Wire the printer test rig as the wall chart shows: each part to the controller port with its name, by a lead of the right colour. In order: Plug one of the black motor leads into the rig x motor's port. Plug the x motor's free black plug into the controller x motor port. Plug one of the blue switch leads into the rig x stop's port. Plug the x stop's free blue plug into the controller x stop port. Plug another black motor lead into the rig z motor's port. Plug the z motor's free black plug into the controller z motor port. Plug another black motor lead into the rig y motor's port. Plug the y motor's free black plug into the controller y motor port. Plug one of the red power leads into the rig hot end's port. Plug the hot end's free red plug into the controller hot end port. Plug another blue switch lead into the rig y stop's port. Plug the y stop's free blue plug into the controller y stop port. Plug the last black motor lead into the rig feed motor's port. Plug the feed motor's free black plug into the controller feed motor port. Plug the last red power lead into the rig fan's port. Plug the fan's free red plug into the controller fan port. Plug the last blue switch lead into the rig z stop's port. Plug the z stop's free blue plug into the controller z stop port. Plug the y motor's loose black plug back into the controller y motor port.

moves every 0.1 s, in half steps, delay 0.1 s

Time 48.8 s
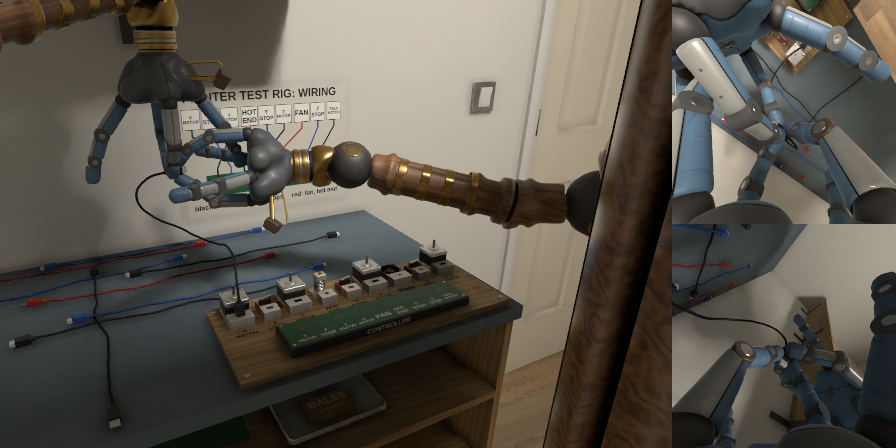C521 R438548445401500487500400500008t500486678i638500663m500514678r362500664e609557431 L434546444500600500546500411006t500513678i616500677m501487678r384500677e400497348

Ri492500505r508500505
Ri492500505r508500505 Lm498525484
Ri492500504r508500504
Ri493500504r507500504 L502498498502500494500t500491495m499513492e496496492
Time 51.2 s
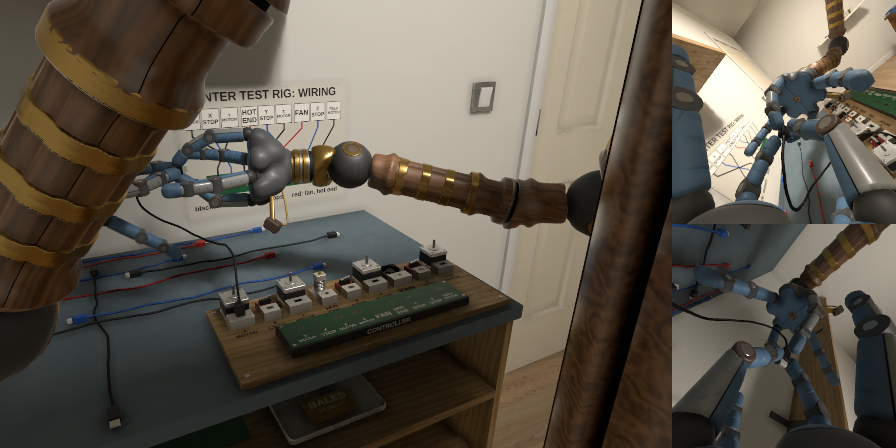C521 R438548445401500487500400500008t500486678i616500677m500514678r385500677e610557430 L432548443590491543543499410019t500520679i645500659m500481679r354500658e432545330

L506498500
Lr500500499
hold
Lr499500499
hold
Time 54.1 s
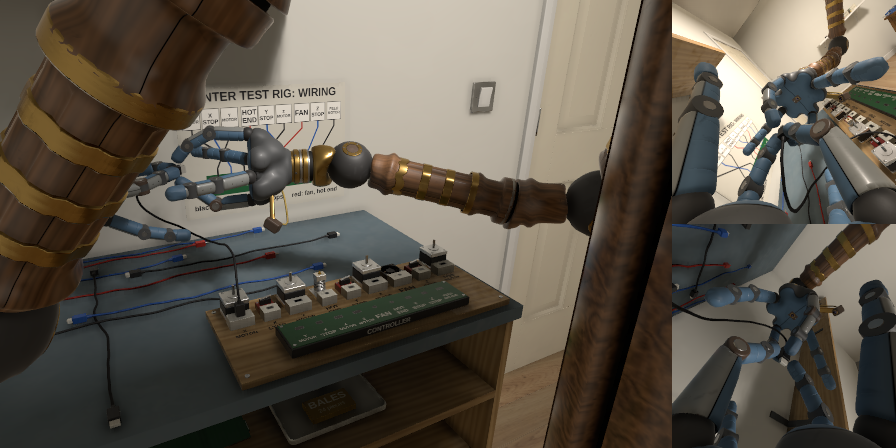C521 R438548445401500487500400500023t500479679i633500668m500521678r367500668e610557430 L432548443590491543543499410005t500511677i622500675m500487678r384500677e432545330

R512498498i510500491r489500492
R524498500i508500493r493500495
R548498505
R570496509r499500499e550508477
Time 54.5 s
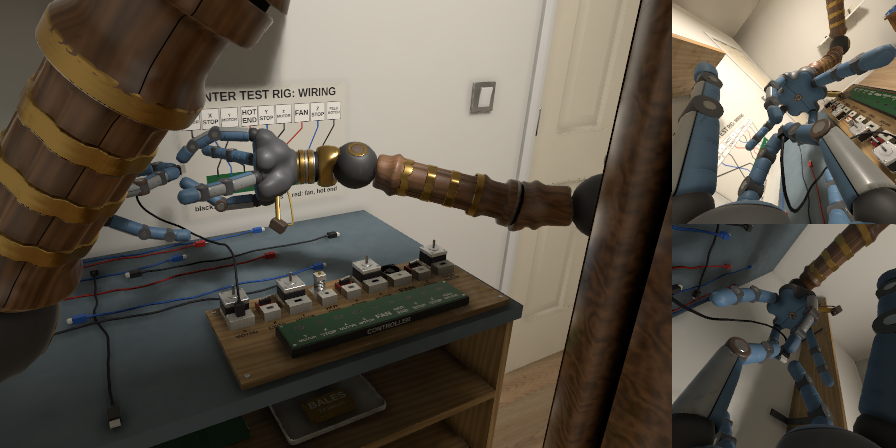C521 R442548446401500487500400500023t500479679i644500659m500522679r354500658e611558429 L432548443590491543543499410005t500511677i622500675m500487678r384500677e432545330

R582496509e570492505
R586496510e583472536
R590498514r498500498e591460546 L508498498498500504500
R602498524e601452542 L524500492494500514500
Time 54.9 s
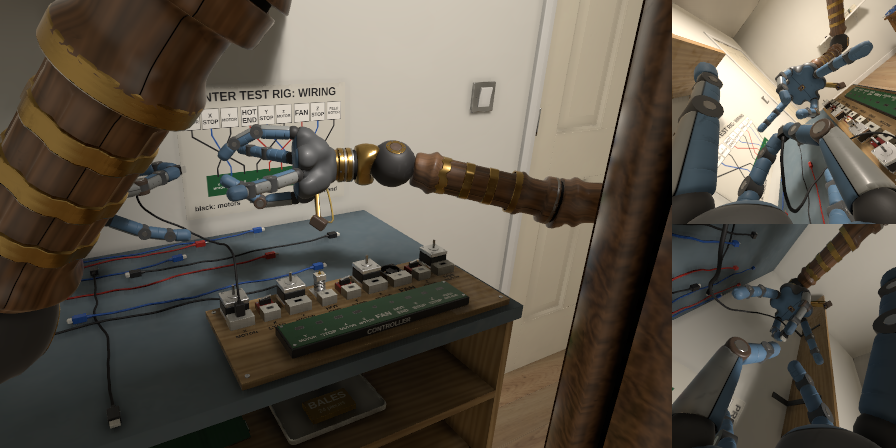C521 R462547449401500488500400500023t500479679i646500658m500522679r356500659e633554431 L433548443590492543543499410005t500511677i622500675m500487678r384500677e432545329

R611496532e602452524 L544502483488500526500
R607494536r497500497e582472493 L566500475483500538500e509506448
R593492538e561490471 L579500469479500546500e507504444
R587492542e549496467 L587504468475500552500e503500450
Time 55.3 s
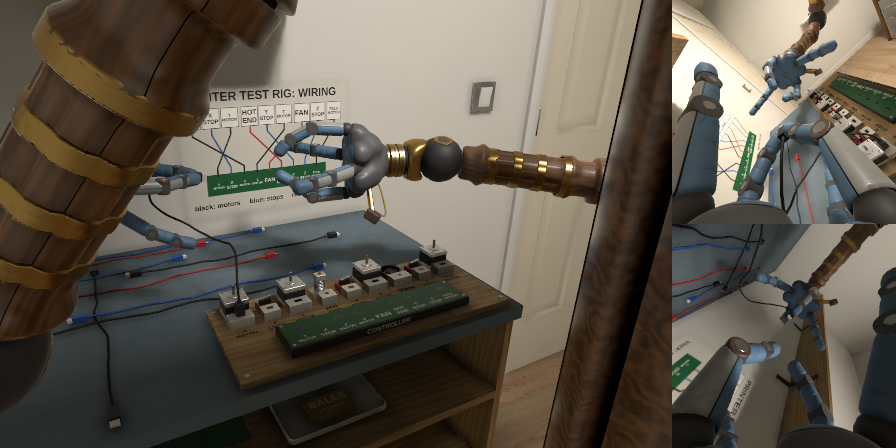C521 R485547457401500488500400500023t500479679i646500658m500522679r356500660e653546431 L446550438588521543544500410005t500511677i623500675m500487678r384500677e435547318

R591492544e549494467 L593506468473500556500e495492460
R595494548e549490467 L599506468471500557500e481482472
R605492552e549488467 L609506466469500561500t500470478m499543462e460468491
R609492554e547486467 L615506464469502565500
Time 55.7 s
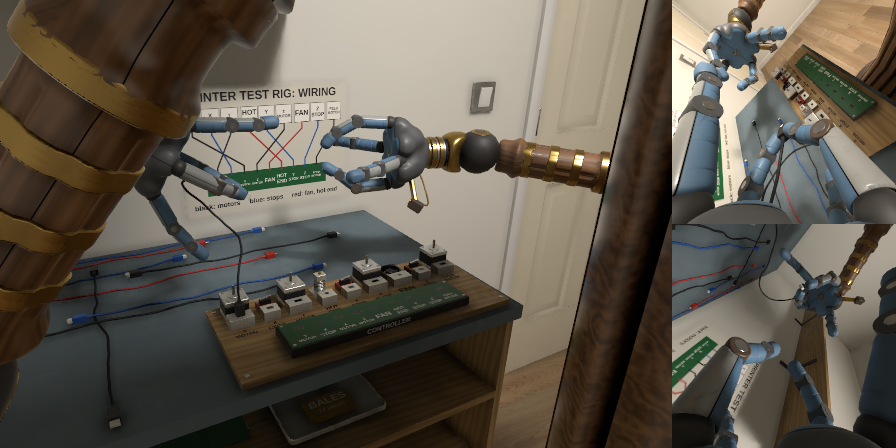C521 R506545467401500487500400500023t500479679i646500658m500522679r356500660e665544423 L467553431568566533545499411005t500511677i623500675m500487678r384500677e432544311

R595492546e536486477 L603504466473502558500
R577494537e526488484 L585504472477500546500
R565496533e522490488 L574506475479500540500t500469477m500543463
R552496527e516492492 L566508479481500538500
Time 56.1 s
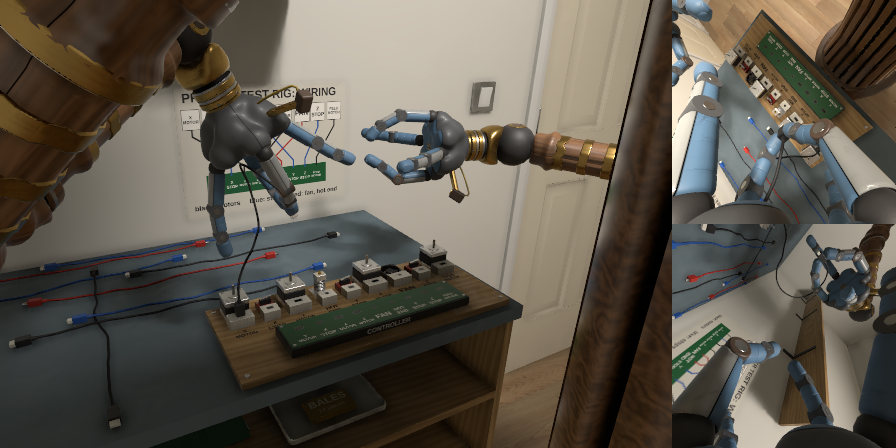C521 R524544477401500487500400500023t500479679i646500658m500522679r356500660e673541418 L486556424536591518545500411005t500511678i623500675m500487678r384500677e421535326

R536496517 L562510481483500534500
R528496511 L560510479483500532500
R526496508 L556514479483500530500
R516498506 L548538483488502526500e498462596
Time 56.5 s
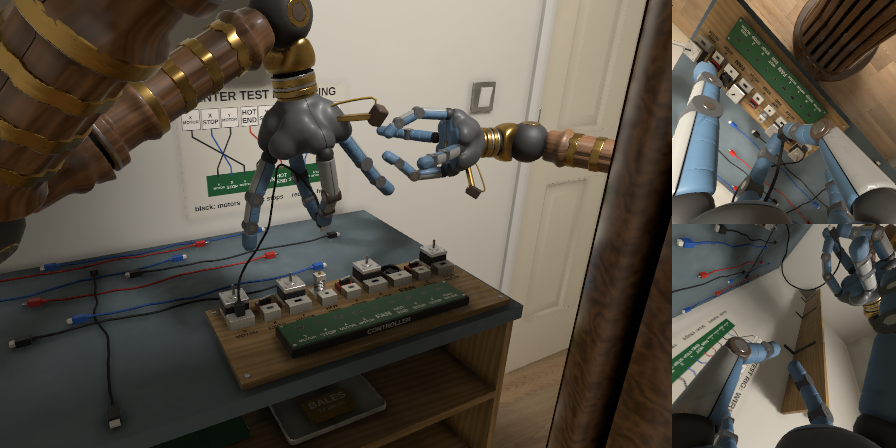C521 R530544480401500487500400500023t500479679i646500658m500522679r356500660e675540417 L497558421515599507546500411005t500511678i623500675m501487678r384500677e419531345

L538566487490502520500e477434582
L518586492494500512500e467430551
L502594496e478466508
L496586496e492502480
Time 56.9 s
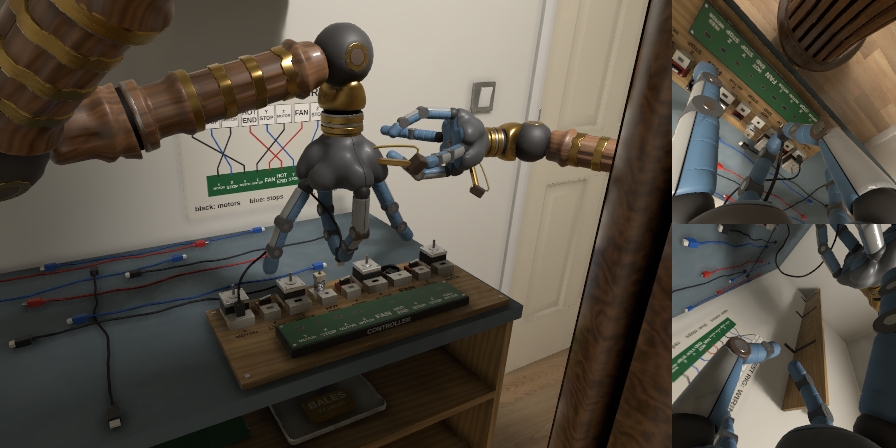C521 R532544481401500487500400500023t500479679i646500658m500522679r356500660e675540416 L504577419500600500546500411005t500511678i623500675m501487678r384500677e416518363

L498572494e500518474
L500552496
L500532498
R500498498 L498516498
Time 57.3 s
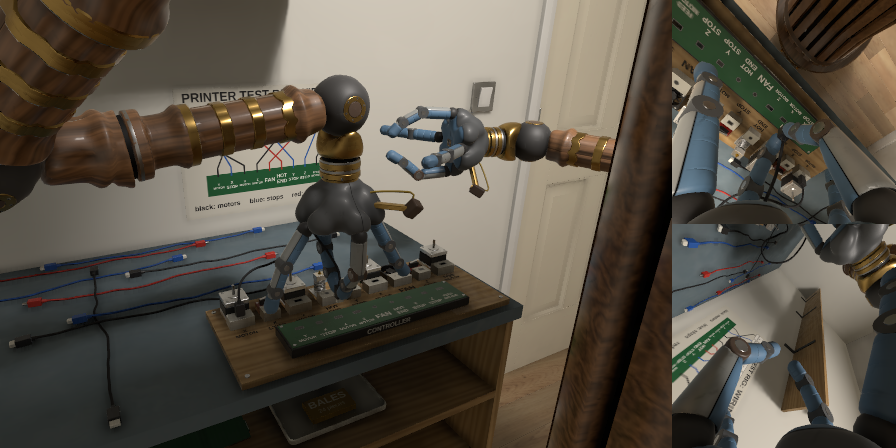C521 R531544480401500487500400500023t500479679i646500658m500522679r356500660e675540416 L504589419501600500545500411005t500511678i623500675m501487678r384500677e417521360

hold
hold
hold
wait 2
L496498496
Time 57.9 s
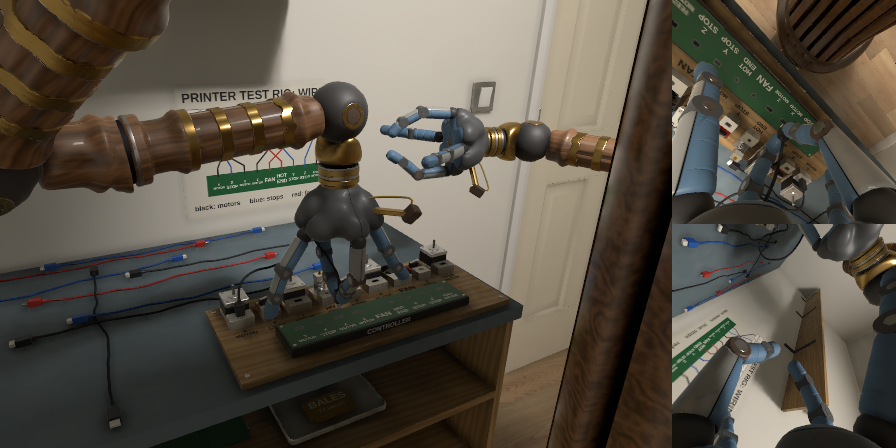C521 R531544480401500487500400500023t500479679i646500658m500522679r356500660e675540416 L503590419502600501546500411005t500511678i623500675m501487678r384500677e417522359

R498498496
hold
hold
hold
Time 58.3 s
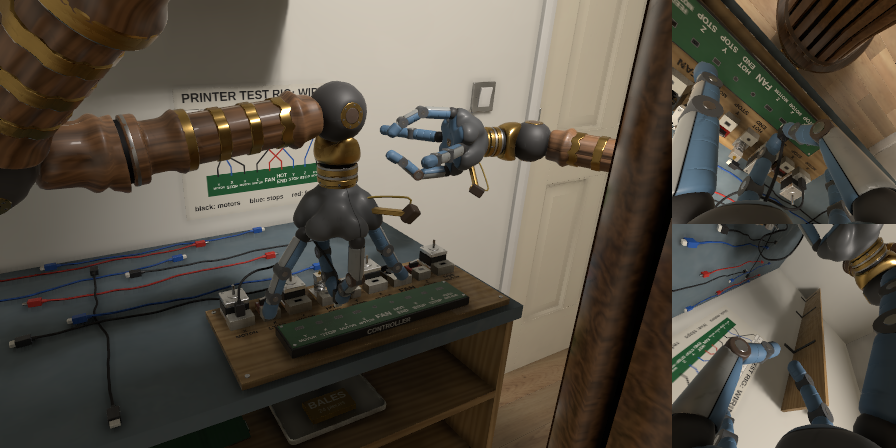C521 R531544480401500487500400500023t500479679i646500658m500522679r356500660e675540416 L503590418502600501546500411005t500511678i623500675m501487678r384500677e417522358

L500510500
L500520500
L500520500
L500516498
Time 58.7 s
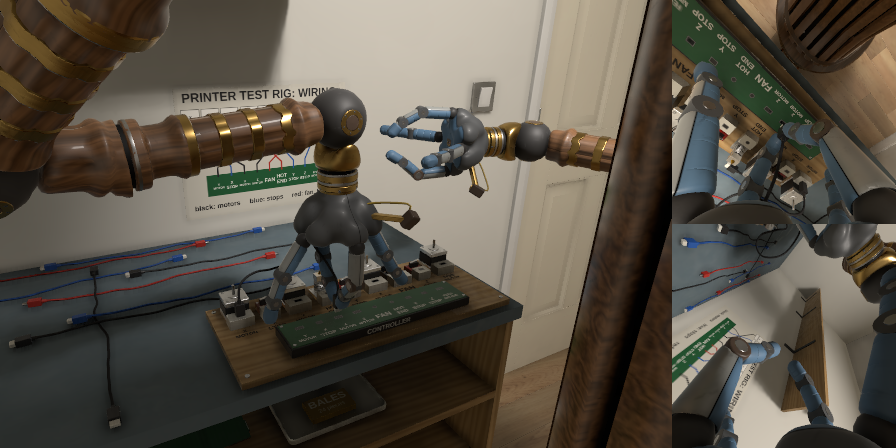C521 R531544480401500487500400500023t500479679i646500658m500522679r356500660e675540416 L503593419502600500545500411005t500511678i623500675m501487678r384500677e417522358

L500514498
L500512498
L500510496
L500510496
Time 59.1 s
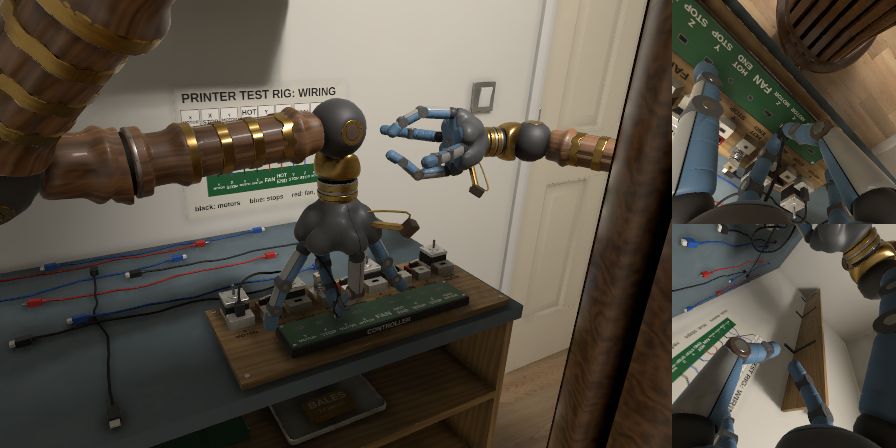C521 R531544480401500487500400500023t500479679i646500658m500522679r356500660e675540416 L503596419502600501546500411004t500511678i623500675m501487678r384500677e418524357

hold
hold
L500510498
L500514496
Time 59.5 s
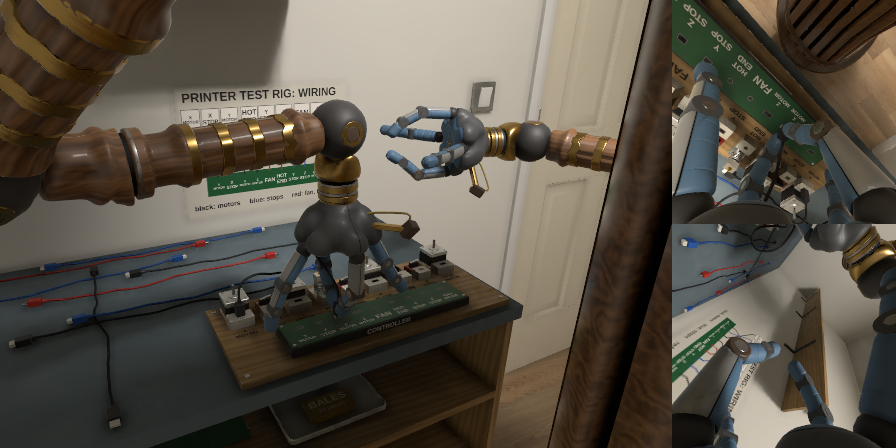C521 R531544480401500487500400500023t500479679i646500658m500522679r356500660e675540416 L503596419502600501546500411004t500511677i623500675m501487678r384500677e418524357

L498514496
L498514496
hold
hold
Lt500488491i508500495m500523484r505500501
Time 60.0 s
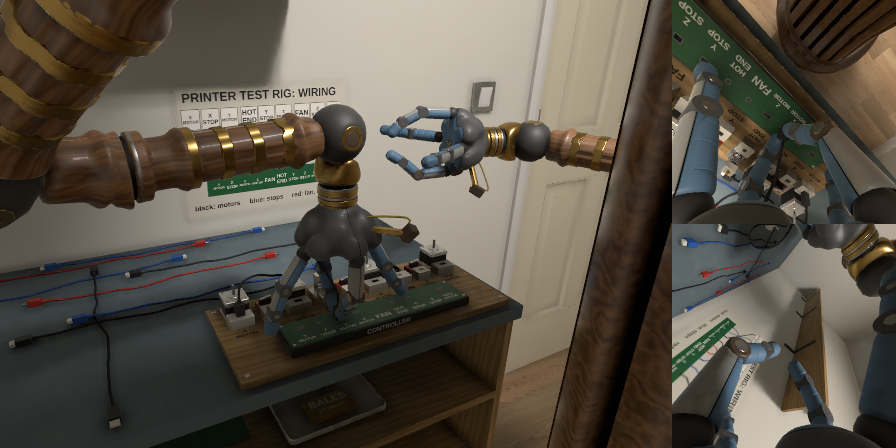C521 R531544480401500487500400500023t500479679i646500658m500522679r356500660e675540416 L503597419502600501546500411004t500511677i623500675m501487678r384500677e418524357

Lt500512499m500492501
Lr506500501
L500506496t500512499i504500497m500492501r504500501
Lt500505501m500491500
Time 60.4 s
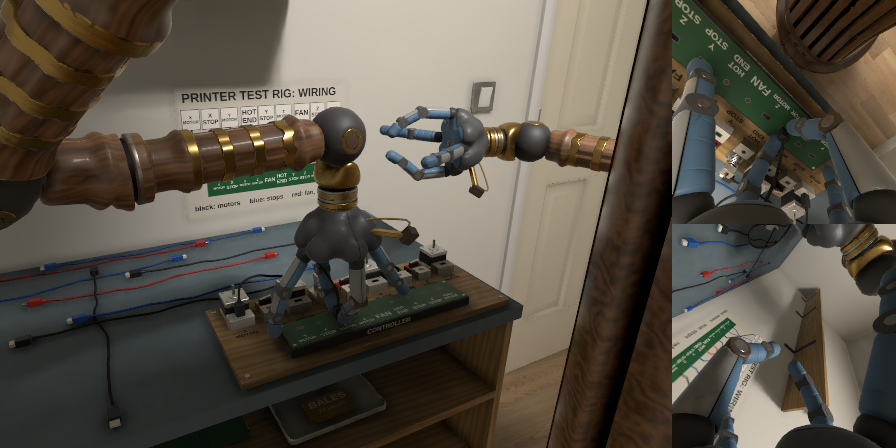C521 R531544480401500487500400500023t500479679i646500658m500522679r356500660e675540416 L503598419502600501546500411020t500522676i628500672m501483677r391500679e418525356

Lt500498501
Lt500495502i505500497m500491500
Lt500493501m500493501
Lt500491500i505500497m500500501
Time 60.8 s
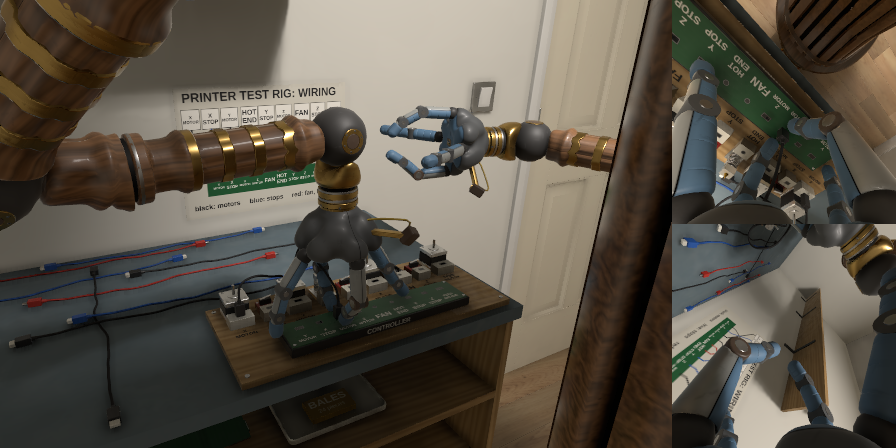C521 R531544480401500487500400500023t500479679i646500658m500522679r356500660e675540416 L503598419502600501546500411026t500519678i628500672m501473677r392500679e418524356

Lt500492500i501500499m500504501
Lm500505500
Lt500502500i497500502
Lt500509500i494500503m500504499
